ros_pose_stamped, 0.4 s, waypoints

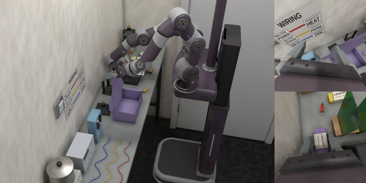R 564 -247 19, -2 -65 -76, -100 1 1, 52. L 452 274 349, 82 -14 -56, -41 -82 -40, 94. Base. Camera 17 1574 1382, 17 -75 -64, -98 -22 0
right_pose: {position: {x: 0.5640, y: -0.2474, z: 0.0194}, orientation: {x: 0.660, y: -0.667, z: 0.238, w: 0.249}}
right_gripper: {position: 0.0516}
left_pose: {position: {x: 0.4517, y: 0.2743, z: 0.3493}, orientation: {x: -0.833, y: 0.291, z: -0.464, w: 0.079}}
left_gripper: {position: 0.0940}
base: {forward: 0.0000, left: 0.0000, turn_left: 0.000}

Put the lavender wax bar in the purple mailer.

right_pose: {position: {x: 0.5644, y: -0.2451, z: 0.0324}, orientation: {x: 0.661, y: -0.667, z: 0.238, w: 0.248}}
right_gripper: {position: 0.0280}
left_pose: {position: {x: 0.4519, y: 0.2743, z: 0.3492}, orientation: {x: -0.833, y: 0.291, z: -0.464, w: 0.079}}
base: {forward: 0.0001, left: 0.0000, turn_left: 0.000}
